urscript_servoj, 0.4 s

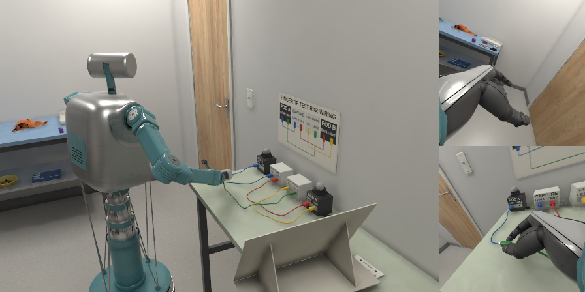R joints -34 61 7 106 138 -15 -22, 389 -354 60, 28 78 -56, 94 -33 0, 1, tips 16 35 124, 17 57 125, 6 44 65. L joints 53 87 -119 137 -35 -96 -150, 317 452 114, 91 0 -42, 0 -100 0, 57, tips 15 2 124, 15 -96 125, 6 -44 74. Torso joints 337. Base. Camera -719 -1606 849, 62 70 -35, 74 -68 -4
servoj([-0.5912, 1.0730, 0.1239, 1.8546, 2.4154, -0.2536, -0.3774]) # right
rq_move(252) # right
set_thumb([0.016, 0.035, 0.124]) # right
set_index([0.017, 0.057, 0.125]) # right
set_middle([0.006, 0.044, 0.065]) # right
servoj([0.9180, 1.5202, -2.0782, 2.3867, -0.6162, -1.6819, -2.6248]) # left
rq_move(104) # left
set_thumb([0.015, 0.002, 0.124]) # left
set_index([0.015, -0.096, 0.125]) # left
set_middle([0.006, -0.044, 0.074]) # left
set_torso([0.337])
set_base([0.000, 0.000, 0.0000])

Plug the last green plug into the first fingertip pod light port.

servoj([-0.4715, 1.1844, -0.1166, 1.9659, 2.4809, 0.2384, -0.2467]) # right
rq_move(255) # right
set_thumb([0.018, 0.050, 0.119]) # right
set_index([0.019, 0.042, 0.119]) # right
set_middle([0.006, 0.045, 0.063]) # right
rq_move(105) # left
